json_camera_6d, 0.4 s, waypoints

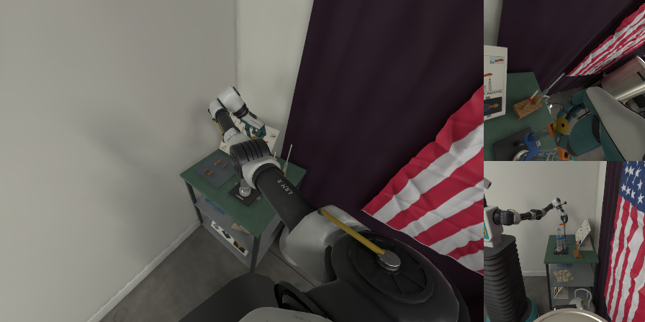R 60 -111 765, 0 74 67, 100 1 -2, 20, tips 13 29 124, 24 64 125, 6 63 125, -10 43 56, -22 42 51. Base. Head -33 42. Camera 799, 0 -74 -67
{"arm": {"position": [0.060, -0.111, 0.765], "rotation": [0.024, -0.674, 0.738, 1.000, 0.013, -0.021], "gripper": 0.020, "thumb": [0.013, 0.029, 0.124], "index": [0.024, 0.064, 0.125], "middle": [0.006, 0.063, 0.125], "ring": [-0.010, 0.043, 0.056], "little": [-0.022, 0.042, 0.051]}, "base": [0.000, 0.000, 0.000], "head": [-0.582, 0.733]}

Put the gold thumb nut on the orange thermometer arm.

{"arm": {"position": [0.061, -0.112, 0.766], "rotation": [-0.062, -0.671, 0.739, 0.998, -0.043, 0.045], "gripper": 0.006, "thumb": [0.015, 0.034, 0.123], "index": [0.024, 0.063, 0.125], "middle": [0.006, 0.061, 0.124], "ring": [-0.010, 0.043, 0.056], "little": [-0.021, 0.042, 0.051]}, "base": [0.000, 0.000, 0.000], "head": [-0.581, 0.733]}
